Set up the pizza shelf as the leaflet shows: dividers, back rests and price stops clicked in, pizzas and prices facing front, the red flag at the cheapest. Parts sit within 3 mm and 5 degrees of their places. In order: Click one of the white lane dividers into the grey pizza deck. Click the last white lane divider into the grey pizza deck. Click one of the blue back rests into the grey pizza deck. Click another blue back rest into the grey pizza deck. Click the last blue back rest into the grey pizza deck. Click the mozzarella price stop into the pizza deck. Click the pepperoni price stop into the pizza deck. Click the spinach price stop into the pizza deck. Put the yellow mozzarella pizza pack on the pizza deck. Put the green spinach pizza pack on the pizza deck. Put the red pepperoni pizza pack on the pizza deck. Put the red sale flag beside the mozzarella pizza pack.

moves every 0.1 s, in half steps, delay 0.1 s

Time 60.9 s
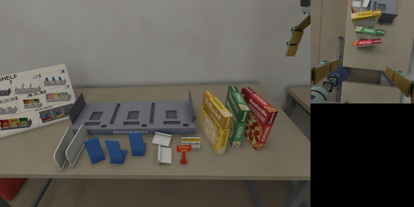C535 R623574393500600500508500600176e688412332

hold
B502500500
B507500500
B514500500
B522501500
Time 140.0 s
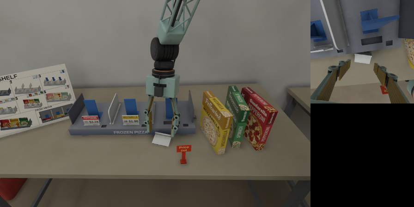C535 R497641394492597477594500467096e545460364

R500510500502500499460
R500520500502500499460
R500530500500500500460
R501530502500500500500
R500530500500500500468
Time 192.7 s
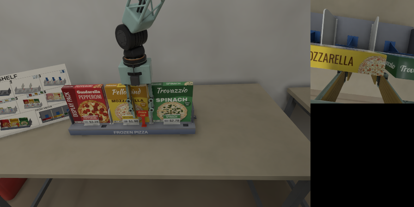C535 R476629410501600500600499495070e535459353

hold
R500492500
R502480499
R500456493
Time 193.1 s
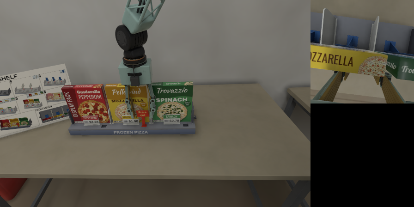C535 R476628410501600500600499495072e535459353

R499430481
R498416458
R497422432
R496434413
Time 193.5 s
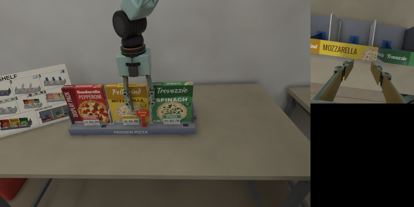C535 R476615406500600500600500495071e540451346

R496440406
R496444406498500497500
R496448410
R496458427
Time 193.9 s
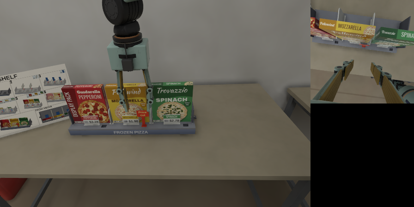C535 R475600384501600502600500495072e547438327

R496470449
R496484473
R498496489
hold
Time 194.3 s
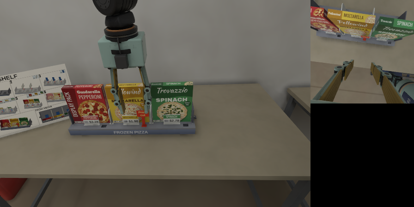C535 R474594375501600501600499495072e549436322

hold
hold
hold
hold
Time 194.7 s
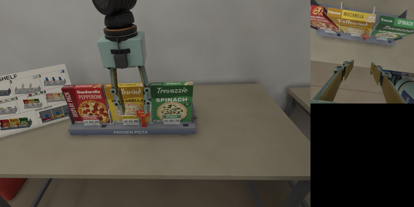C535 R474595375501600500600499495072e548436323

hold
hold
hold
hold
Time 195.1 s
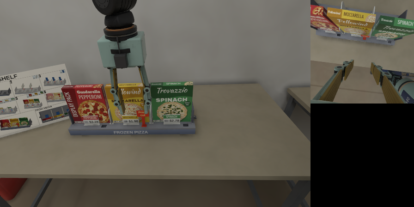C535 R474595375501600500600499495072e548436323

hold
hold
hold
hold
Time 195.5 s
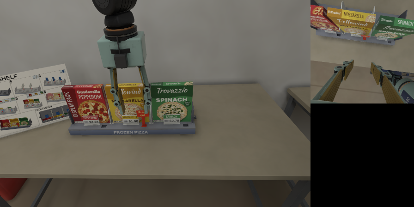C535 R474595375501600500600499495072e548436323

done
